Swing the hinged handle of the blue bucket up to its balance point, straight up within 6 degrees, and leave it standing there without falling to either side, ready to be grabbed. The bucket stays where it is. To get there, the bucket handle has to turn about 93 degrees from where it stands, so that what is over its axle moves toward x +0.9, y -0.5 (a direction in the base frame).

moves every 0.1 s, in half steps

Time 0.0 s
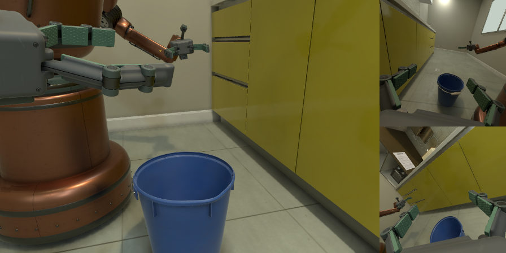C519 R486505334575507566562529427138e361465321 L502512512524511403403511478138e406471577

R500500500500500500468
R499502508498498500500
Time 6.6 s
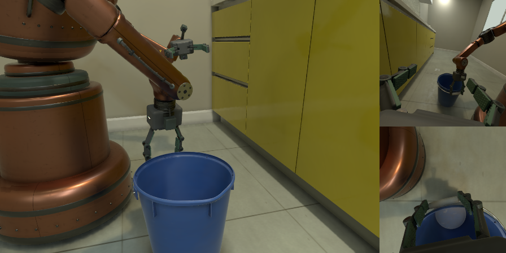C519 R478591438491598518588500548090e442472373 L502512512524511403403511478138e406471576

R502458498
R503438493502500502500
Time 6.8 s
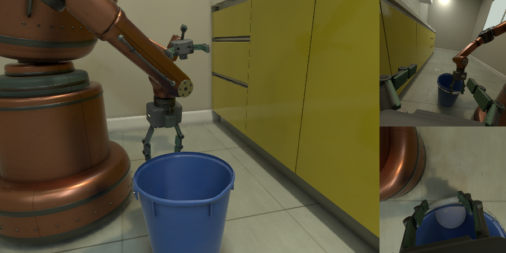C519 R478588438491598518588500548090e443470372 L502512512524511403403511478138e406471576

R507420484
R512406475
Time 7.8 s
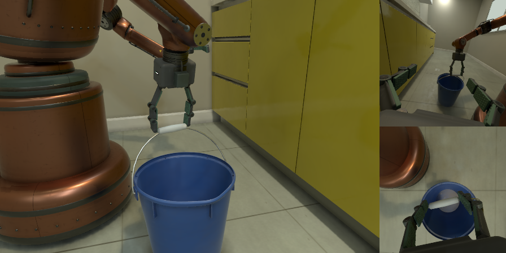C519 R489555419488597522588500548090e445449349 L502512512524511403403511478138e406471576

R536474432502500500500
R530484442
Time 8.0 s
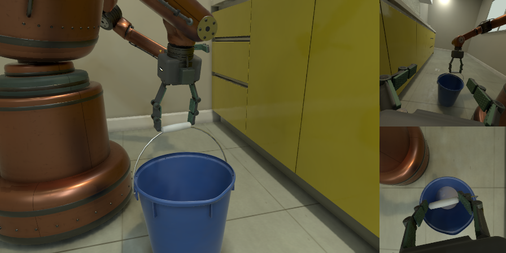C519 R492553413488597522588500548090e444447346 L502512512524511403403511478138e406471576

R524490455
R518494466
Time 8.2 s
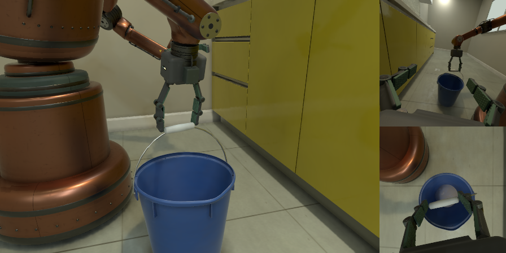C519 R494552409488597523588500548090e443447345 L502512512524511403403511478138e406471576

R512498477
R508498486
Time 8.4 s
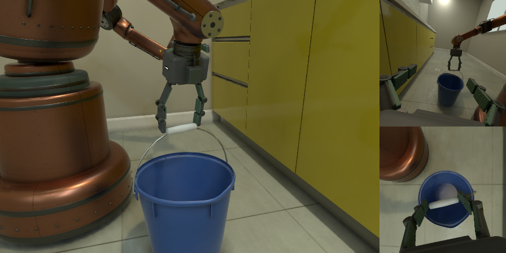C519 R495552407488597523588500548090e443447345 L502512512524511403403511478138e406471576

hold
hold
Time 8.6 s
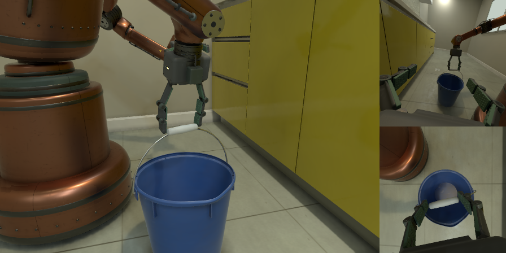C519 R496552406488597523588500548090e443447344 L502512512524511403403511478138e406471576

hold
R500500498500500500510
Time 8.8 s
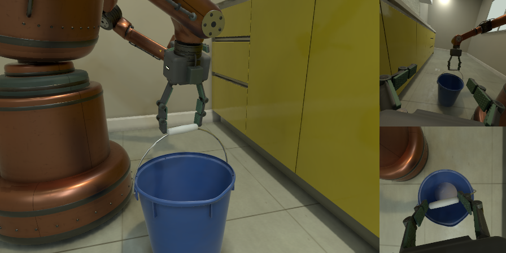C519 R496552406488597522588500548090e443447344 L502512512524511403403511478138e406471576

R500500498500500500507
hold
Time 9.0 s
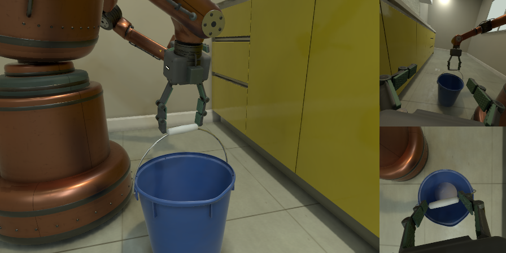C519 R496552406488597522588500548097e443447344 L502512512524511403403511478138e406471576

R500500500
R500498500500500500523
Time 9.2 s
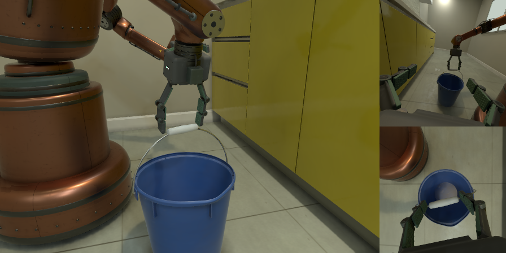C519 R496552406488597522588500548097e443447344 L502512512524511403403511478138e406471576

R502492500
R501480496
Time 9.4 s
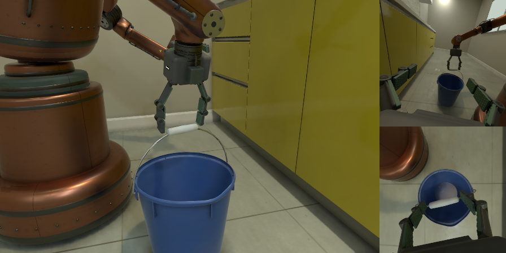C519 R496552406488597522588500548104e443447344 L502512512524511403403511478138e406471576

R504458491
R507436484
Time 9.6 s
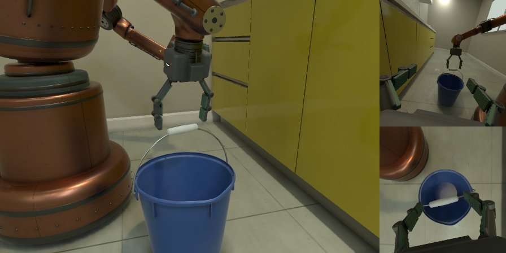C519 R496549405488597522588500548120e443445343 L502512512524511403403511478138e406471576

R510416480
R512404477
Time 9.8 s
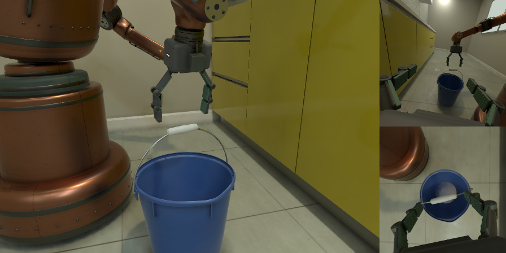C519 R497545404488597522588500548120e443441341 L502512512524511403403511478138e406471576

R510408480
R509418480
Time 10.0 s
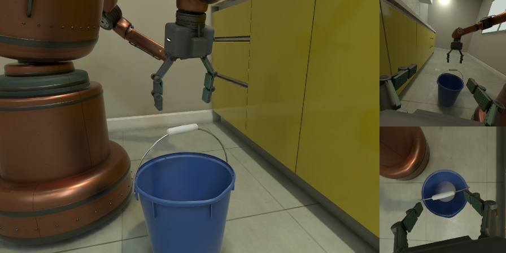C519 R498535402488597522588499548120e443437338 L502512512524511403403511478138e406471576

R507440484
R504458491
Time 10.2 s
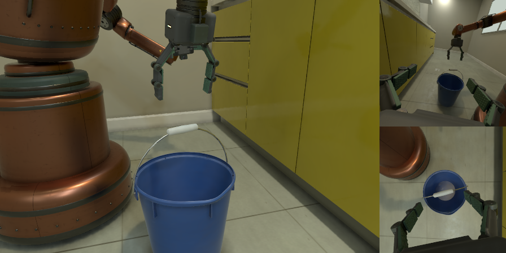C519 R499529401488597522588499548120e442433337 L502512512524511403403511478138e406471576

hold
hold
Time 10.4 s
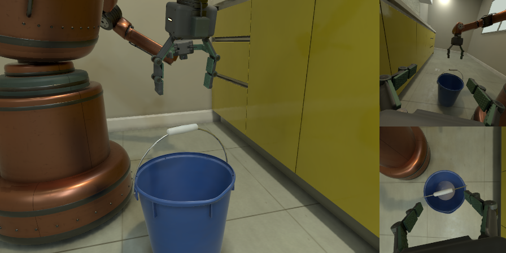C519 R499527400488597522588500548120e442432336 L502512512524511403403511478138e406471576

hold
R500498500
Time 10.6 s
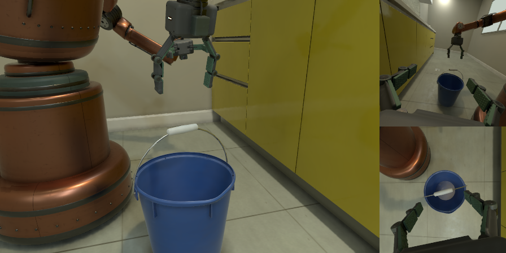C519 R499527400488597522588500548120e442432336 L502512512524511403403511478138e406471576

hold
hold
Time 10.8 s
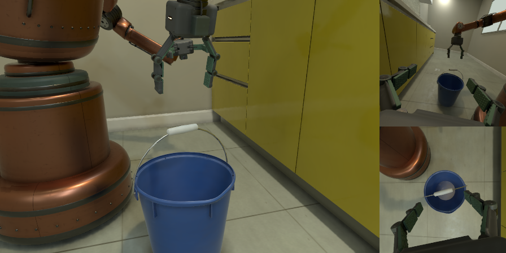C519 R499527400488597522588500548120e442432336 L502512512524511403403511478138e406471576

hold
hold
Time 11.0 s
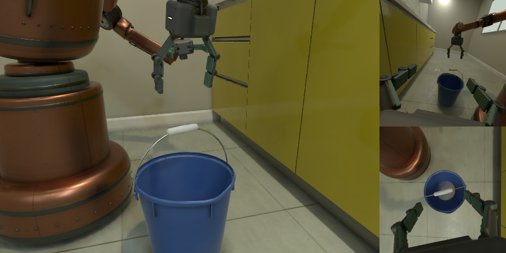C519 R499527400488597522588500548120e442432336 L502512512524511403403511478138e406471576

hold
hold
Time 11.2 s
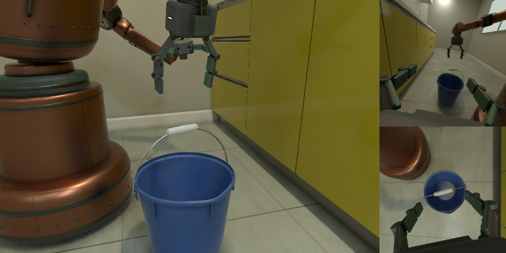C519 R499527400488597522588500548120e442432336 L502512512524511403403511478138e406471576

done
